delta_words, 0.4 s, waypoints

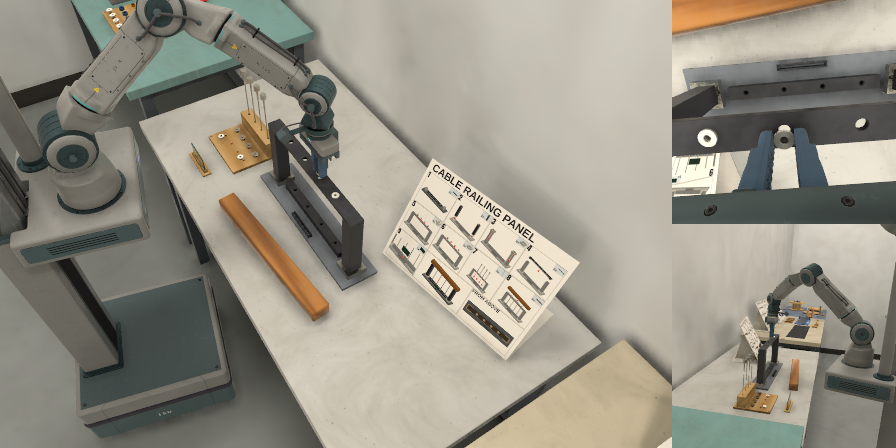R -40 973 974, 0 100 0, -52 0 85, 18. Base. Camera 1220, 0 77 63, 100 0 0

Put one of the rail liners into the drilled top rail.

R left 1 down 9 close 6 B500500500
